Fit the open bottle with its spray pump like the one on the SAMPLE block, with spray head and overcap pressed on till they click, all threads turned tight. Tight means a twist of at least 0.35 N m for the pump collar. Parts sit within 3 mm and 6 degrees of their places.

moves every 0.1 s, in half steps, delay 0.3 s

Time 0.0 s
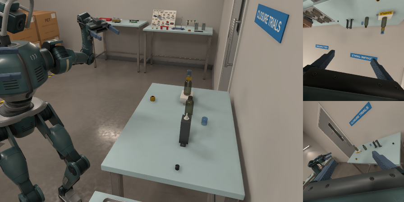C529 R393562423588508546539542418110e320626378 L447562542574528439566490575110e394612609

hold
B503501503
B511504510
B523509519
B534514529
B543518537
B550521544
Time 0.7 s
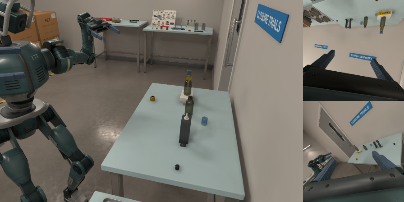C529 R399562423587508549541542419110e328626376 L450561543576528441563489577110e396612609

B555524548
B558526551
B559526551
B557525550
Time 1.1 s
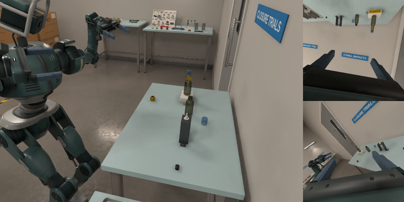C529 R426562426581508558550542424110e355626372 L464562551582528450555489583110e401612610

B553523547
B547520542
B540517535
B531513527
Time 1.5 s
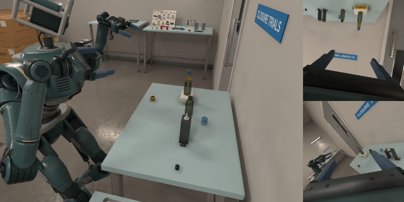C529 R464562435571508570561543433110e402626371 L482562565588529463541490591110e410612613

B520508518
B509503508
hold
hold
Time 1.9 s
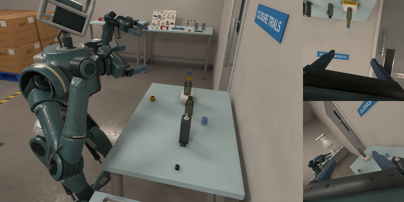C529 R487562444564508577567543439110e435626375 L492562575592529472532490594110e416612616

hold
hold
R518514497491504501460
R536530496484508505460
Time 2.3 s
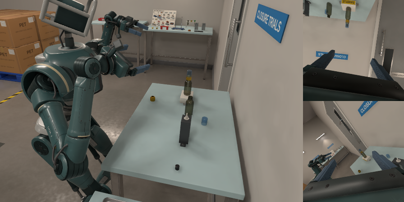C529 R488562445563508577568542440110e439626376 L492562576592528473531490594110e417612617

R545544497478512506460
R547556500473514507460
R553560498470514510460
R556562496468514511460
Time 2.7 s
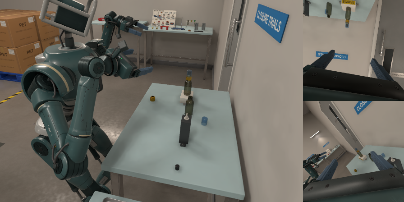C529 R495568444567518572563537432092e439623374 L492562576592528473531490594110e417612617

R559564496469514512460
R559564496471514514500
R559564496470512517500
R558566495470512517500
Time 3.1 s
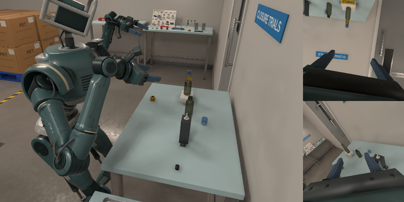C529 R507582444571539559553525419056e442619374 L492562576592528473531490594110e417612617

R560566494471510518500
R561566495471510521500
R559566496472510523500
R555562497476508522500
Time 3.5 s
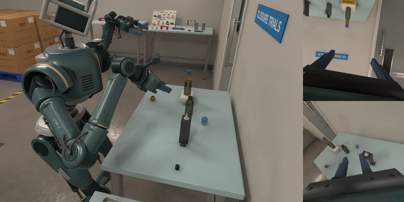C529 R520596442569560541544512411034e449615377 L492562576592528473531490594110e417612617

R542548497481506519500
R529534499487504512500
R516518498495502506500
R507508500498502504500
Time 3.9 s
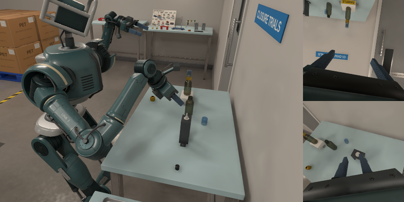C529 R530609442560575527538503407034e456612382 L492562576592528473531490594110e417612617

hold
hold
R500500500
hold
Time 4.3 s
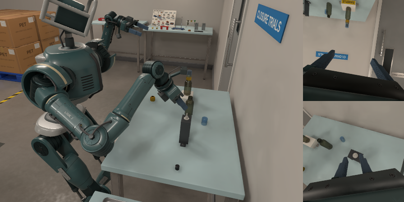C529 R534612441557579522536500407034e459611385 L492562576592528473531490594110e417612617

hold
R507520500e496520505
R516540501e494528505
R521546505502498499500
R521542505
R519536506
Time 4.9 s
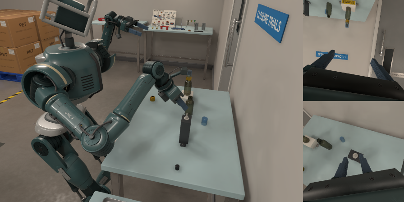C529 R534614441557579522536500407034e459612386 L492562576592528473531490594110e417612617

R516526505
R510514503
hold
hold
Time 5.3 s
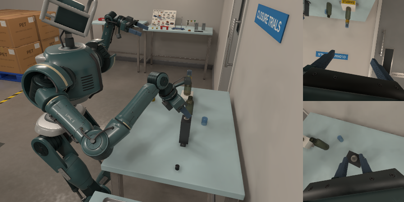C529 R538623442557579523537500407034e458616387 L492562576592528473531490594110e417612617

hold
hold
R498500501
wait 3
R500500500500500500492
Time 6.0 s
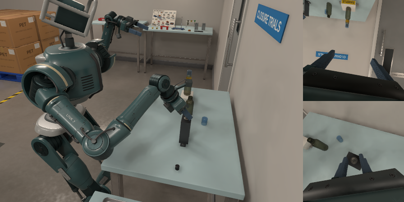C529 R540625443557579523537500407034e458617388 L492562576592528473531490594110e417612617

hold
R500500500500500500492
hold
R500500500500500500492
hold
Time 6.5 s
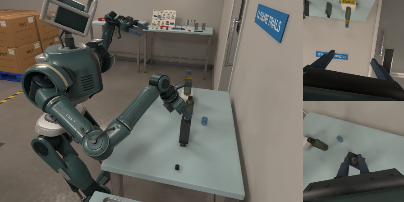C529 R539625443557579523537500407022e458617388 L492562576592528473531490594110e417612617

R500500500500500500495
hold
R500500500500500500496
hold
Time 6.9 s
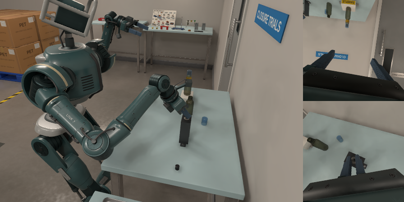C529 R539625443557579523537500407013e458617388 L492562576592528473531490594110e417612617

R500486500500500500496
R500464500
R498442501
R498428501
R500422500
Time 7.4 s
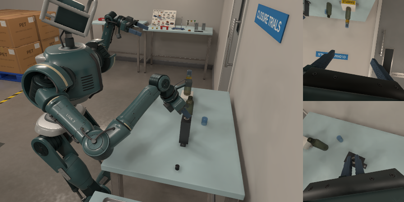C529 R539624443557579523537500407010e458617388 L492562576592528473531490594110e417612617

R500420500
R498422501
R500428503
R501444512
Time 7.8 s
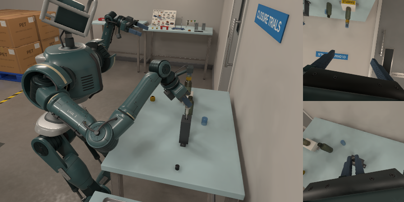C529 R539609443557579523537500407010e463608389 L492562576592528473531490594110e417612617

R506462525499498498500
R510478545499496498500
R517492567500494500500
R519502580500494500500e528492556
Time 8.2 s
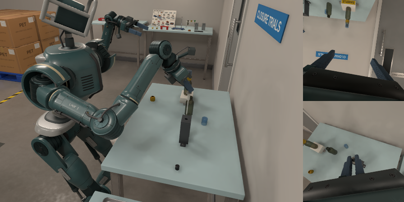C529 R540593445557579523537500407010e468597393 L492562576592528473531490594110e417612617

R518512583500494500500e526502560
R515516571e519500546
R511514549499496498500e512502533
R507508527e506502518
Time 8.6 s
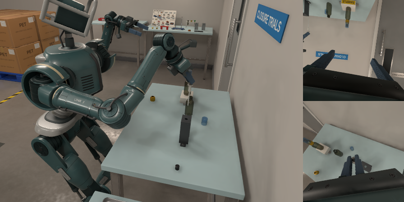C529 R543591457556579525540500408010e472594401 L492562576592528473531490594110e417612617

R502504513
R501502504
hold
hold
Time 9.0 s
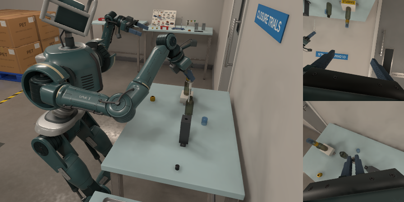C529 R546594469556579526543499410010e475595409 L492562576592529473531490594110e417612617

R500500500
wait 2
R507500527
R516500555
R520500575500500500500
R522502581
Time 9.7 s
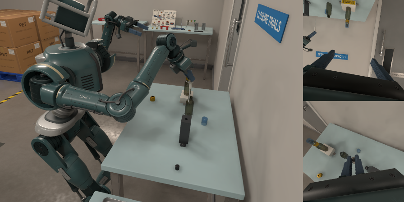C529 R546594469556579526543499410010e475595409 L492562576592528473531490594110e417612617

R520502579
R516506570
R513516548
R509534526
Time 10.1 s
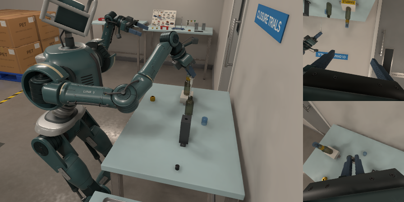C529 R550594484556579526543499410010e478590421 L492562576592528473531490594110e417612617

R504554509
R501568502
R500574500e495554489
R500572500
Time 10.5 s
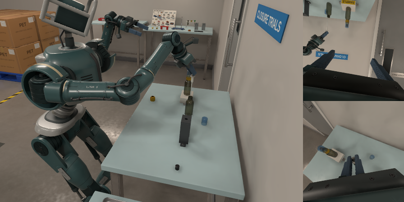C529 R553599495556579526543499410010e479590430 L492562576592528473531490594110e417612617

R500558500
R502542499
R500534500
R500528500
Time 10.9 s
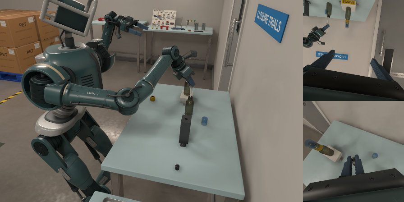C529 R553616496556579526543499410010e478602428 L492562576592528473531490594110e417612617

R500526500
R500524500
R500514500
hold
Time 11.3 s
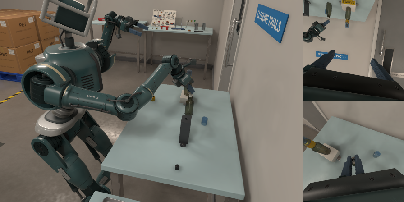C529 R553622496556579526543499410010e478605427 L492562576592528473531490594110e417612617

hold
hold
R499500498500500500520
hold
hold
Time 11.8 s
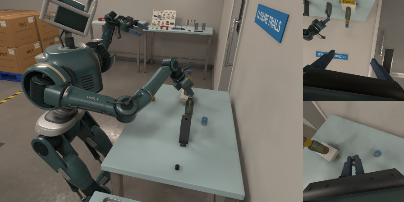C529 R553625496556579526543499410010e477606427 L492562576592528473531490594110e417612617

hold
R500496500 L503502500501500502460
R489478495 L515512507503500515460
R477456489 L528522512507500527460
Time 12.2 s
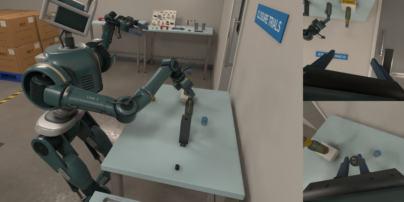C529 R553625495556579526543499410030e477607426 L492562576592528473531490594110e417612617

R469450485502500499500 L531532505510500530460
R469456485502498496540 L530540493510500530461
R476480488506494488500 L534548478510500530500
R481510491510490483500 L537556466510500535500
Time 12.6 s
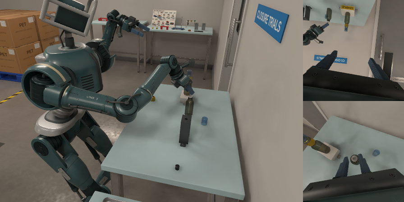C529 R549619494556578526543499410030e477604423 L496565577587541474533490594087e420605619

R484534492514488478500 L538560457511498536500
R487544492517488473500 L536562451510498535500
R490546493518486470500 L532568445510500535500
R494546492519486471500 L528574440510500535500
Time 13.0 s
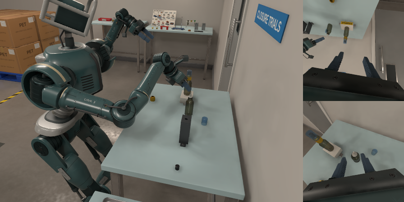C529 R544617491562571534548500412052e474611414 L504576571574564478535492593052e430595621

R502546489520486473500 L521580437510500535500
R505544486518486474500 L514586438510500535500
R503538488516488478500 L506590441509500533500
R503530490514492482500 L500592446508500531500
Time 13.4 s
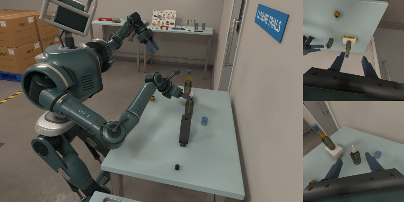C529 R542626490571553547555500417070e466624406 L510590561557581483537494593052e444588620

R502518493509496489500 L492594451510500530500
R502508496505498494500 L484596455508500529500e554504473
R502502499 L475598459507500527500e546508474
L470596465507500527500e542514477
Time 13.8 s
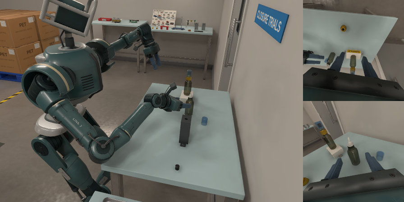C529 R543634488573534559562500422070e456634400 L512610547534593490538496592052e461586615

L470584472506500522500
L475566479506500518500
L484550485503500515500
L496536488501500512500
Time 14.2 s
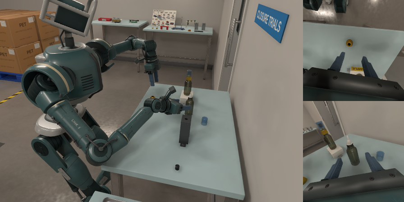C529 R543635487574531560563500422070e454635400 L506634538511599497538499592052e474589608

L501520492500500507500
L502508496
hold
L500500500
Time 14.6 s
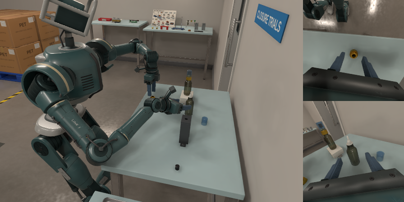C529 R543635487574531560563500422070e454635400 L504644534501600499538500592052e478592605

hold
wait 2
R512514513
R524528530
R529530533 L500500500501500502500
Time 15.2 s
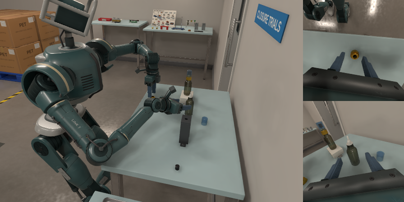C529 R543635487574531560563500422070e454635400 L504645534500600499538501592052e479592605

R528522529 L501502502
R528516524 L507516502
R528514524 L511532505500502500500
R528510524 L510536503
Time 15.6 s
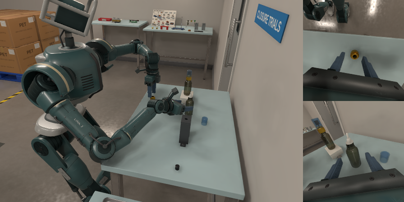C529 R547640492574531560563501422070e457636405 L504645534500600500538500592052e479592605

R524508520 L504532499
R514504509 L500518500
R504502502
L500500500
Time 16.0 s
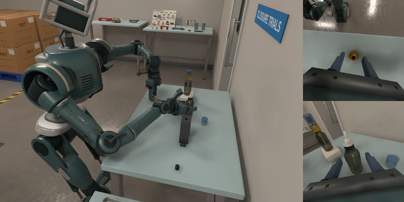C529 R553643498574531560563500422070e460635412 L505650535499600500539500592052e479594605

hold
R500502500500498500492 L500500500500500500492
hold
R500500500500500500492
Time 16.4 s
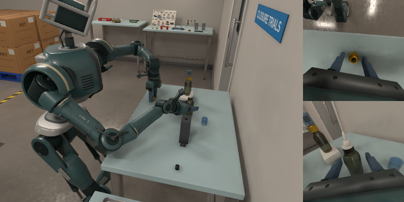C529 R555643499574531560563500422070e462634414 L505653535500600500539500592052e479595605

L500500500500500500492
R500498500500500500492
R500500500 L500500500500500500492
R500500500500500500492
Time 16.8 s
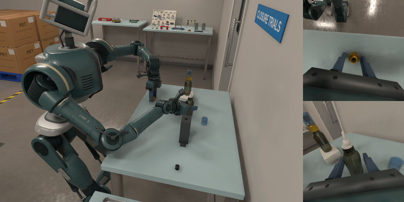C529 R555644499573531561564500423056e462634414 L505653535500600500539500592040e479595605

L500500500500500500492
R500500500500500500492
hold
L500496500
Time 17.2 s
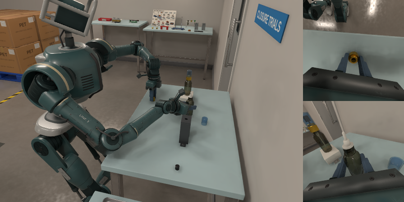C529 R555644499573531561564500423041e462634414 L505653535500600500539500592029e479595605

L500474500
R500500500500500500492 L502446499502498499500
L506418495502490499500
L513400491500482500500e521468485
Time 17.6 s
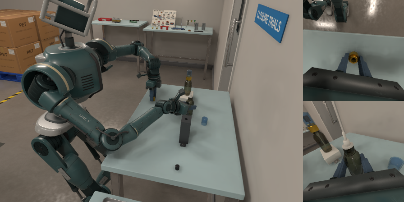C529 R555644499573531561564500423039e462634414 L505650535500600500539500592029e479594605

L521394485501472502500e528462474
L526394478501466502500e537462466
L530394473500458500500e538458460
L535398470500452500500e535448457
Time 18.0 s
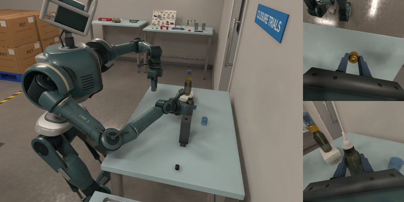C529 R555644499573531561564500423039e462634414 L508633533500600500530500595029e481590603

L545412463502438499500e531428450
L553428454502424499500e524416445
L563450447500414497500e525434440
L568472443500408497500e529458434
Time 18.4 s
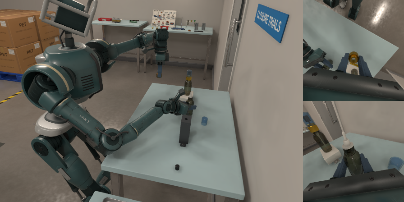C529 R555644499573531561564500423039e462634414 L516608526499600501489499599029e490575592

L569492442499404498500
L568508441499404498500
L568526441500404497500
L568540441500406497500
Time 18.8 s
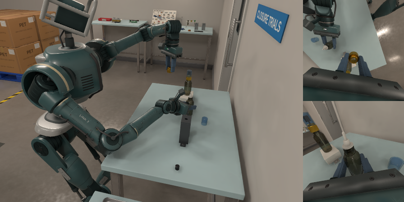C529 R555644499573531561564500423039e462634414 L528600515499600501435499576029e495566581

L564554446500412497500
L557560453500422497500
L541552465499442498500
L525538480499464498500
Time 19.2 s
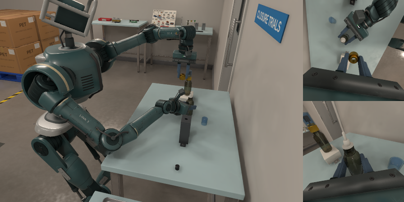C529 R555644499573531561564500423039e462634414 L543606502499600500401499515029e501564565

L513522491499482498500
L505512496
L500506497500498500500
hold
